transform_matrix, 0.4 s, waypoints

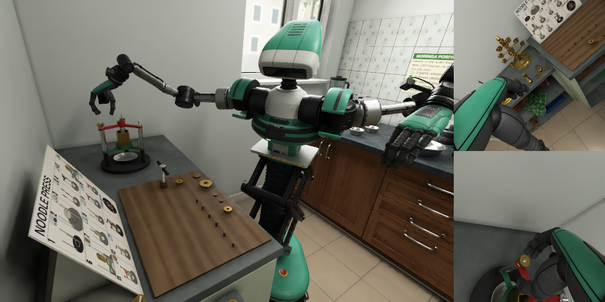R 513 -613 290, 0 -1 -100, 57 -82 1, 42, tips 15 19 124, 23 75 125, 6 76 125, -10 40 66, -21 39 59. L 322 412 321, 1 0 -100, -87 50 -1, 96, tips 15 12 123, 21 -106 124, 4 -106 125, -13 -107 122, -28 -104 102. Base. Camera 1003 339 539, -77 -51 -39, -57 82 5
right matrix: 0.825 0.565 0.004 0.513 0.565 -0.825 -0.006 -0.613 0.000 0.008 -1.000 0.290; gripper: 0.042; thumb: 0.015 0.019 0.124; index: 0.023 0.075 0.125; middle: 0.006 0.076 0.125; ring: -0.010 0.040 0.066; little: -0.021 0.039 0.059
left matrix: -0.498 -0.867 0.007 0.322 -0.867 0.498 -0.001 0.412 -0.003 -0.006 -1.000 0.321; gripper: 0.096; thumb: 0.015 0.012 0.123; index: 0.021 -0.106 0.124; middle: 0.004 -0.106 0.125; ring: -0.013 -0.107 0.122; little: -0.028 -0.104 0.102
base: 0.000 0.000 0.000

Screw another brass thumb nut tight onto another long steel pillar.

right matrix: 0.494 0.869 -0.001 0.499 0.869 -0.494 0.000 -0.515 -0.001 -0.001 -1.000 0.253
left matrix: -0.498 -0.867 0.007 0.322 -0.867 0.498 -0.001 0.411 -0.003 -0.007 -1.000 0.321
base: 0.000 0.000 -0.001
